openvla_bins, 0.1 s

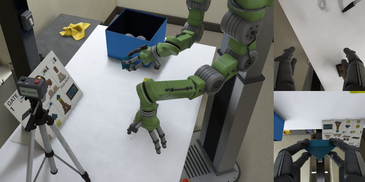R -40 -146 1676, -80 23 56, -31 64 -71, 52, tips 19 -34 146, 18 34 146, -18 21 146, -18 -22 146. L 38 188 1346, -1 74 68, -76 -44 47, 126, tips 18 74 147, 18 -74 147, -18 -74 147, -18 74 147. Base. Camera 1297, 1 -74 -67

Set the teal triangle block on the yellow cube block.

140 133 121 133 118 140 105 128 128 128 128 128 128 128 128 128 128 128 128 128 128 128 128 128 128 255 128 128 128 128 128 128 128 128 128 128 128 128 128 128 128
